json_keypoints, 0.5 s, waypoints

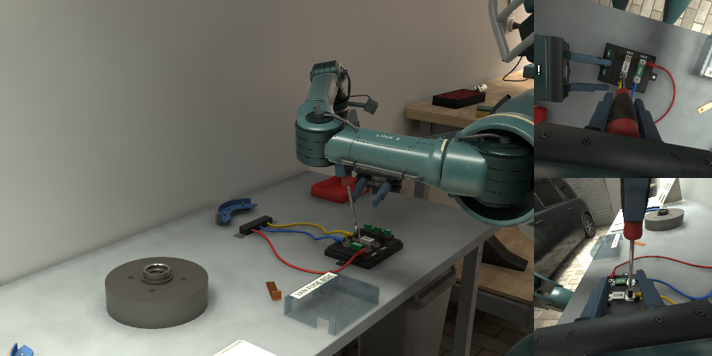R 434 -48 113, -14 95 -29, 99 15 0, 42. L 462 5 192, -21 -11 -97, -3 99 -11, 33. Base. Camera -286 1294 652, 57 -76 -31, -80 -60 2
{"right": {"points": [450.9, -161.4, 147.6, 403.5, -52.4, 112.5, 464.7, -43.3, 112.8]}, "left": {"points": [486.3, 18.3, 308.6, 460.8, 31.4, 189.2, 462.2, -20.9, 194.7]}, "base": [0.0, 0.0, 0.000]}

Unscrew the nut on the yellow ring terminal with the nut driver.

{"right": {"points": [444.2, -126.4, 138.9, 406.0, -16.3, 102.8, 449.4, -10.0, 102.8]}, "left": {"points": [443.4, -4.5, 315.8, 435.7, 2.1, 195.8, 435.4, -18.1, 196.4]}, "base": [-0.1, 0.2, 0.000]}
